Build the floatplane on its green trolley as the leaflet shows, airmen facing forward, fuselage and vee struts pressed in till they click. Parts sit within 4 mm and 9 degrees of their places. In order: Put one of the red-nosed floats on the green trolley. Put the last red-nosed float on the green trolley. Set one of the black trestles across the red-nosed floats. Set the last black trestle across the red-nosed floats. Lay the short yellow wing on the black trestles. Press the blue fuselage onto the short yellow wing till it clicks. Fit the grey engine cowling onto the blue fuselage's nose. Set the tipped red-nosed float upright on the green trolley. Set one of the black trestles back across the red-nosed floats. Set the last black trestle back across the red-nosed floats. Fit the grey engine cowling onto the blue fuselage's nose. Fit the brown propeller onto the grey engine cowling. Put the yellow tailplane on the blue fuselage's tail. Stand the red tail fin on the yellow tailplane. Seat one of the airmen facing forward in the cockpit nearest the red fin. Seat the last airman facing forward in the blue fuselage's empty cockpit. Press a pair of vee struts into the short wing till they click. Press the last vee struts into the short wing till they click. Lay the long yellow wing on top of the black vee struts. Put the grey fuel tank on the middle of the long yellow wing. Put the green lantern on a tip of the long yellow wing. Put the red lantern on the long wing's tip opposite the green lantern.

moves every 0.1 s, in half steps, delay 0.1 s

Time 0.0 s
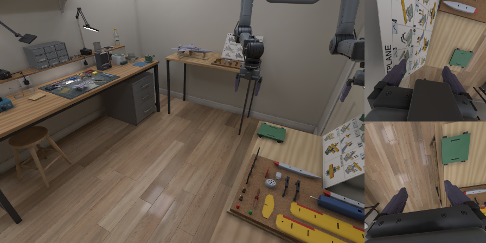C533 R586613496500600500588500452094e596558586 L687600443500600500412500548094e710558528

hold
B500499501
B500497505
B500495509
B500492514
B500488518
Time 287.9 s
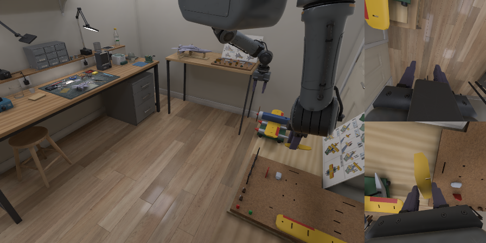C533 R629648433500600500485500401033e587566364 L626638555500600500413500549048e556543529

R545484565502440501500
R544484563502438501500
R544484563500438500500e563476566
R545484565500440500500e560470568
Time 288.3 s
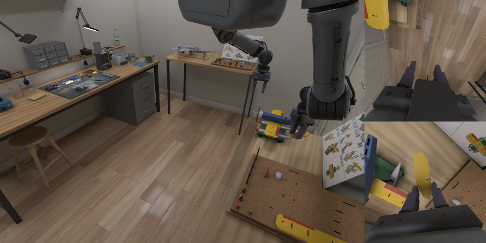C533 R639645448500600500532500405033e603563377 L626638555500600500413500549048e556543529

R544486567500440500500e561462569
R544486563500440500500e559458570
R543486557500444500500
R532494548502456501500
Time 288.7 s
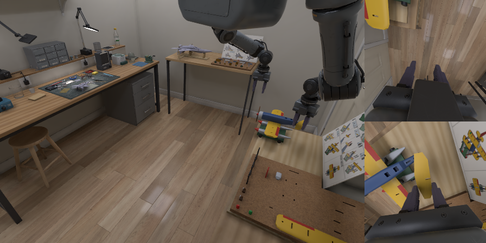C533 R649642462500600500572500430033e617555393 L626638555500600500413500549048e556544529

R523502534502468501500
R512510517500482500500
R505510507501492498500
R502508501
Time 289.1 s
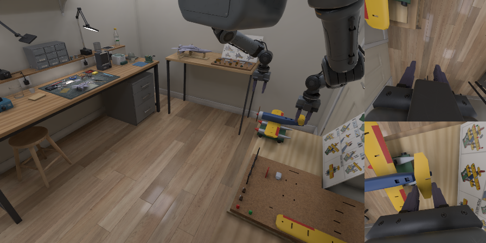C533 R654642470499600500587501451033e623547404 L626638555500600500413500549048e556544529

hold
hold
hold
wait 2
R499500502
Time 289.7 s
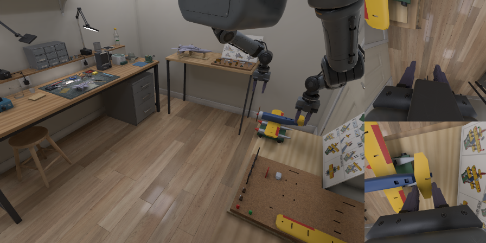C533 R655643470500600500588500452033e623547404 L626638555500600500413500549048e556544529

hold
R499498502
hold
R500500500
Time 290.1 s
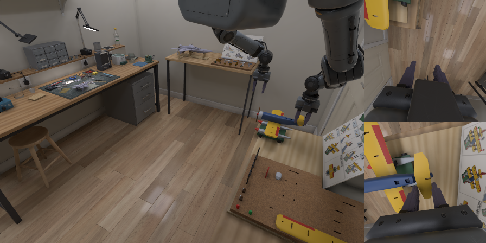C533 R654643470500600501588500452033e623547404 L626638555500600500413500549048e556544529

hold
R500502500
R500506500497500501500
R500510500
R500508500
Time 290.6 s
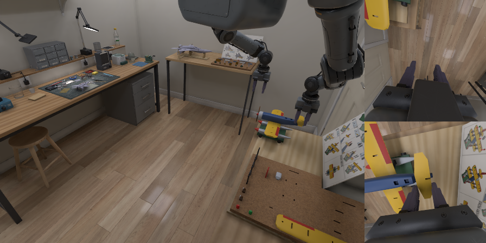C533 R655644470500600499588500452033e623547406 L626638555500600500413500549048e556544529

R499510497
R498512499
R499508502
hold
